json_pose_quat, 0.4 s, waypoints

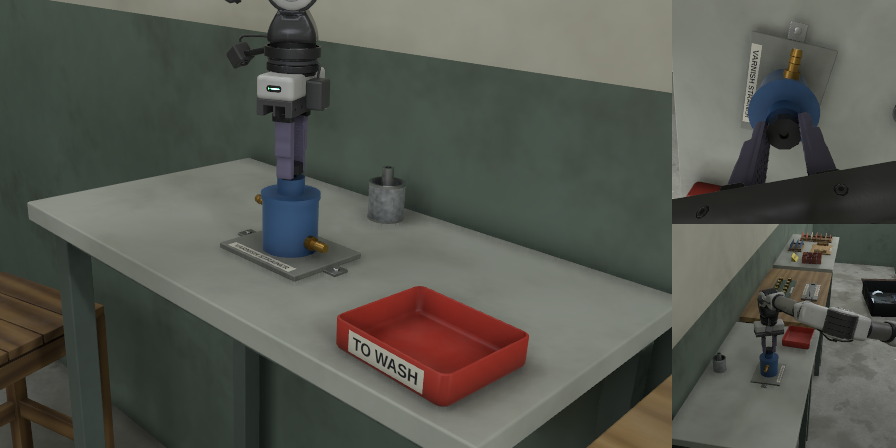R 742 182 981, 0 0 -100, 66 75 0, 29. Camera 435 -712 1241, 36 87 -34, 93 -37 4
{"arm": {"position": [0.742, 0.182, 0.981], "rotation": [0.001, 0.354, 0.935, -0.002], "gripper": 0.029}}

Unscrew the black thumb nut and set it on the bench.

{"arm": {"position": [0.743, 0.182, 0.985], "rotation": [-0.002, 0.459, 0.889, -0.002], "gripper": 0.039}}
